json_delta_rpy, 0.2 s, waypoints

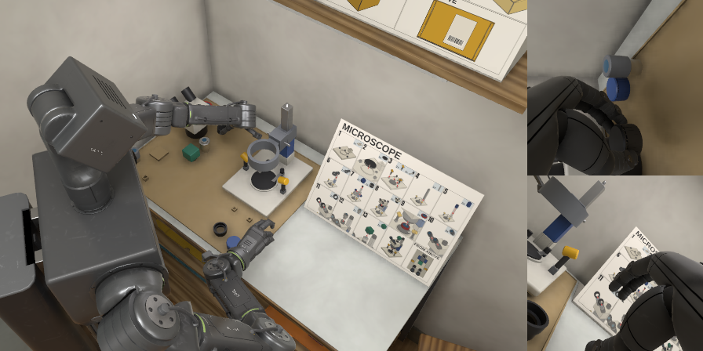R 397 142 87, 58 32 -75, 62 42 66, 55, tips 13 6 104, 20 73 105, 5 73 106, -8 34 55, -18 32 50. L 420 592 64, -52 25 -82, -47 -88 4, 24, tips 13 -20 104, 20 -57 106, 5 -58 105, -8 -35 48, -18 -34 44. Base. Camera 149 -554 1278, 21 59 -78, 94 -34 0

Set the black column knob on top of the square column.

{"right": {"position": {"x": -0.4, "y": 0.0, "z": 0.2}, "thumb": {"thumb_x": 0.1, "thumb_y": -0.3, "thumb_z": -0.1}, "index": {"index_x": -0.1, "index_y": -0.2, "index_z": 0.0}, "middle": {"middle_x": 0.0, "middle_y": -0.1, "middle_z": 0.0}, "little": {"little_x": -0.3, "little_y": 0.5, "little_z": -0.5}}, "left": {"position": {"x": 19.0, "y": 2.7, "z": 58.3}, "rotation": {"roll": -0.2, "pitch": -4.4, "yaw": -10.8}, "grip": 0.12, "thumb": {"thumb_x": 1.0, "thumb_y": -14.6, "thumb_z": -3.9}, "index": {"index_x": -1.2, "index_y": 8.6, "index_z": -2.1}, "middle": {"middle_x": -0.3, "middle_y": 5.6, "middle_z": -2.0}, "ring": {"ring_x": -1.0, "ring_y": -1.0, "ring_z": -0.9}, "little": {"little_x": 0.0, "little_y": -0.9, "little_z": -0.9}}, "base": {"forward": 0.0, "left": -0.1, "turn_left": 0.0}}
